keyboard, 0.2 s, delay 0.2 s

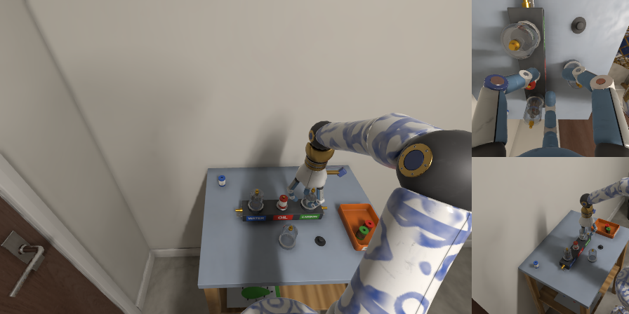R 226 592 479, 0 100 0, -47 0 -88, 40, tips 0 -28 146, 24 14 147, -24 14 147. Base. Camera 749, 0 65 76, 100 0 0

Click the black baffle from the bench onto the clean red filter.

> d23 f26 s22 e3 x1
